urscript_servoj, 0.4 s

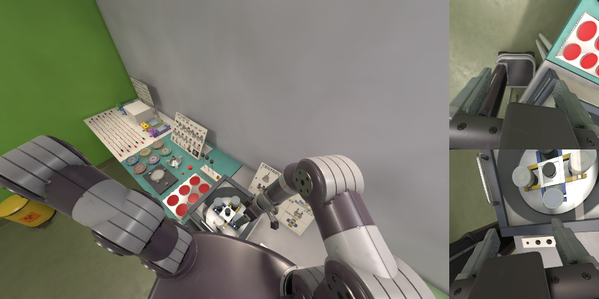R joints -23 4 57 105 65 27 -102, 276 0 1138, -13 38 -91, 86 -41 -30, 80. L joints 82 9 34 114 0 22 -2, 102 485 1181, 0 1 -100, 98 -18 0, 94. Torso joints 971. Base. Camera 18 23 1847, 66 18 -73, 26 -97 0
servoj([-0.3954, 0.0780, 0.9946, 1.8336, 1.1365, 0.4633, -1.7742]) # right
rq_move(38) # right
servoj([1.4313, 0.1634, 0.5943, 1.9917, -0.0022, 0.3820, -0.0370]) # left
rq_move(0) # left
set_torso([0.971])
set_base([0.000, 0.000, 0.0000])

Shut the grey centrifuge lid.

halt
